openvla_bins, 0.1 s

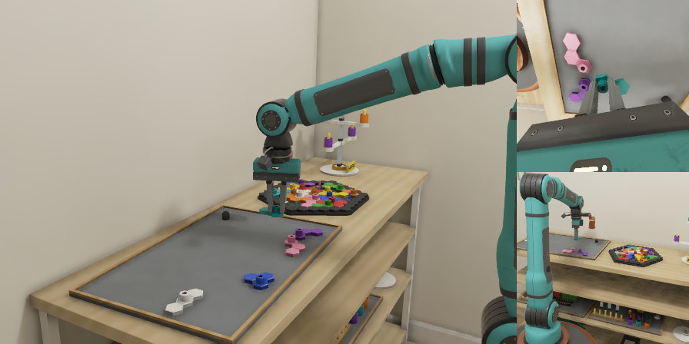R 45 87 1250, 0 97 26, -99 -4 16, 18. Camera 511, 0 -97 -26

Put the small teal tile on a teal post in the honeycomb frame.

130 126 135 128 142 131 0
